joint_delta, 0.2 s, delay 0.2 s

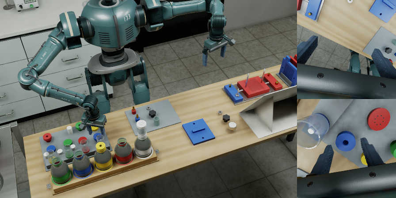R joints 68 50 -95 107 69 -73 94, 405 -216 861, 0 1 -100, -55 -83 -1, 56. L joints 105 84 -91 110 -84 102 -136, 371 420 1119, 1 0 -100, 29 -96 1, 110. Torso joints 471. Base. Camera 1576 -302 2169, -69 22 -69, 33 94 -3

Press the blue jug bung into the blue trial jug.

R500487478476497524497500 L500500500500500501500500 B500500500
